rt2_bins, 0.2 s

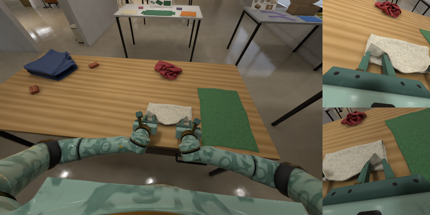R 445 -101 876, 86 -4 -51, -5 -100 0, 34. L 458 97 877, 87 -5 -50, -6 -100 0, 34. Base. Camera 122 6 1422, 60 5 -80, 8 -100 0

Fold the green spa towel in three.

0 122 128 128 129 136 129 167 122 129 129 129 136 128 166 128 128 128
